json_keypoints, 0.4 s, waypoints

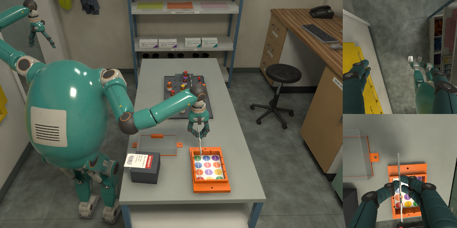R -106 -683 976, 7 -6 -100, 20 -98 8, 0, tips 0 -8 145, 12 7 147, -12 7 147. L 376 355 1126, 0 0 -100, 0 -100 0, 126, tips 0 75 145, 12 -74 147, -12 -74 147. Base. Camera -1007 -731 1772, 78 15 -61, 19 -98 0
{"right": {"points": [-114.7, -675.5, 1095.3, -108.5, -673.6, 975.1, -104.4, -693.1, 976.7], "thumb": [0.0, -7.8, 145.0], "index": [11.5, 7.2, 146.7], "middle": [-11.5, 7.1, 146.7]}, "left": {"points": [375.5, 355.1, 1245.7, 375.7, 281.8, 1125.9, 375.4, 427.9, 1125.6], "thumb": [0.0, 75.1, 145.5], "index": [11.5, -74.1, 146.5], "middle": [-11.5, -74.1, 146.5]}, "base": [0.0, 0.0, 0.000]}

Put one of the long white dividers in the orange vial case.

{"right": {"points": [-184.6, -699.8, 1066.8, -178.2, -698.2, 946.6, -174.1, -717.7, 948.2], "thumb": [0.0, 4.6, 139.3], "index": [11.5, -2.8, 142.7], "middle": [-11.5, -2.9, 142.6]}, "left": {"points": [375.6, 355.0, 1245.7, 375.7, 281.7, 1125.8, 375.4, 427.8, 1125.6]}, "base": [0.0, 0.1, 0.000]}
